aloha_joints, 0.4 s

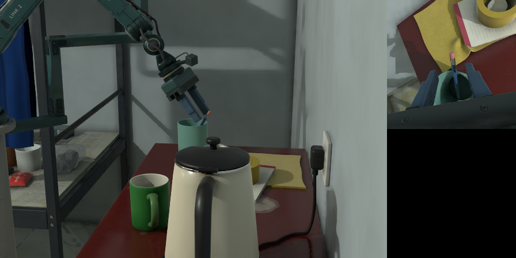R joints -61 37 104 11 6 -150, 330 482 932, 43 38 -82, 47 -87 -15, 47. Camera 1457 -389 1292, -77 58 -27, 60 80 0
[-1.061, 0.647, 1.809, 0.191, 0.106, -2.613, 0.42]

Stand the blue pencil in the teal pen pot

[-1.061, 0.641, 1.812, 0.191, 0.108, -2.613, 0.55]
